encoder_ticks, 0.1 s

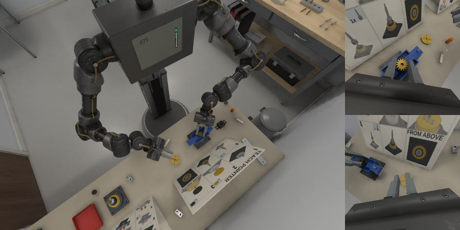R joints 11 35 -22 121 -60 -42 -116, 473 -182 978, 53 47 -71, 66 -75 0, 17. L joints 47 33 -91 114 -16 -49 -108, 455 36 936, 48 -51 -71, -73 -69 0, 30. Torso joints 901. Base. Camera 617 -207 1837, -36 17 -92, 52 86 -4
2179,2450,1802,3419,1367,1574,732,17,2581,2422,1015,3343,1869,1494,814,30,901,0,0,2048

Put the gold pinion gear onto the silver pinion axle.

2179,2450,1802,3419,1367,1575,732,17,2577,2422,1013,3337,1881,1499,804,0,901,0,0,2048
